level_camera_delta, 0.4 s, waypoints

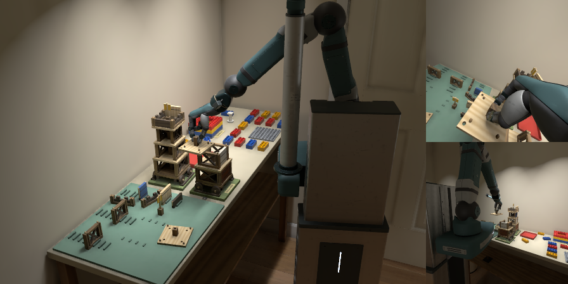R -81 668 1399, -18 96 -23, -83 -3 55, 3, tips 15 32 124, 16 56 126, 6 45 62. Base. Camera 931, -1 44 90, 100 3 0

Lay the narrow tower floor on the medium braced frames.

R500500500500500500497t501511497i502489497m500500500 B599505561
